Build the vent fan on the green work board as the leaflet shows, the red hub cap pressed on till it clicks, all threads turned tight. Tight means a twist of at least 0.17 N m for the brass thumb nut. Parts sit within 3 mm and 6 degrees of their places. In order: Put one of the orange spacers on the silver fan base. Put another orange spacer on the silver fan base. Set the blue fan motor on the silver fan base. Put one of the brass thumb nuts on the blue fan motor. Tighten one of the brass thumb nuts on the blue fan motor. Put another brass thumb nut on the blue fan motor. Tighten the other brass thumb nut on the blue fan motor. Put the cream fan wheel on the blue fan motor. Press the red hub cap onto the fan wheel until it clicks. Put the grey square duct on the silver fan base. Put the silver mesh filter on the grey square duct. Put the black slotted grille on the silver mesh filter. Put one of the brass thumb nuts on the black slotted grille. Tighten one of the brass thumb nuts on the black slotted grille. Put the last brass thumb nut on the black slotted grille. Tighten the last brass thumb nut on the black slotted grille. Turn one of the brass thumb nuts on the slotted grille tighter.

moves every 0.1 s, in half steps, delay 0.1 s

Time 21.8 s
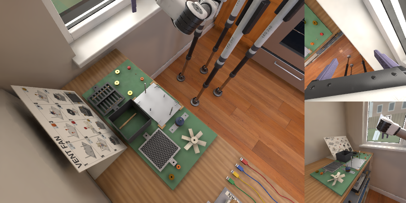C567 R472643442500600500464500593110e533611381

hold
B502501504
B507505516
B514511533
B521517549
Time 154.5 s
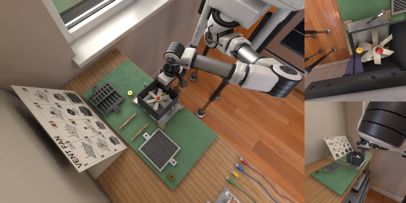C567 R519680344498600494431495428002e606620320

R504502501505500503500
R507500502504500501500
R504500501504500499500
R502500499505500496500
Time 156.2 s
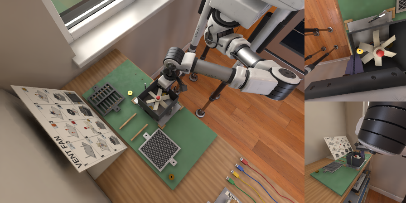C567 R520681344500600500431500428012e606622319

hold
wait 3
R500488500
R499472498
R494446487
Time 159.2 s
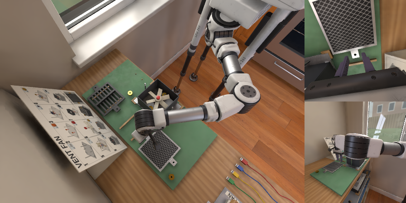C567 R494695290500600501431501428038e581636311

R501518498
R501524498
R501520498
R500512500
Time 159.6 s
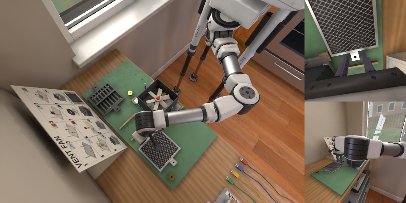C567 R494699289500600501431501428038e581638311

hold
hold
R500502500500500500462
hold
hold
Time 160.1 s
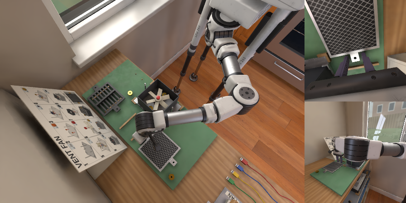C567 R494699289500600501431501428038e581638311

hold
hold
hold
hold
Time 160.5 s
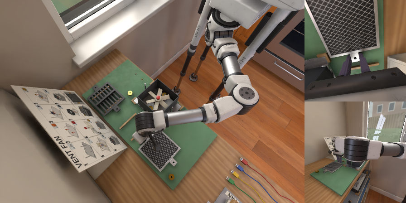C567 R494699289500600501431501428024e581638311

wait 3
R500486500
R500470500
R500440500
R501414502
R500386506
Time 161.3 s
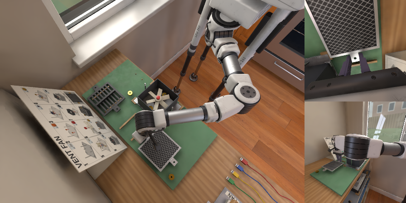C567 R494691289500600501431501428024e581633312

R499378517
R496394551
R497424588
R497460618
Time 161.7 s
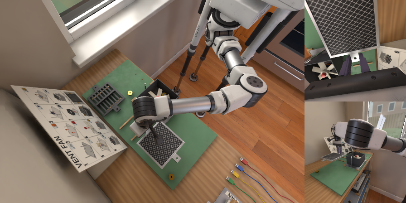C567 R494670296500600501431501428024e581622315

R497484630
R496496637
R496496637502502499500
R495496633
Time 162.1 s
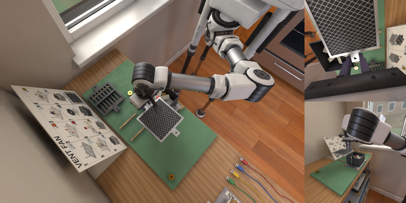C567 R493666322500600500431501428024e582617316

R496498622
R497508595
R498518563e480510495
R499526532e484530488
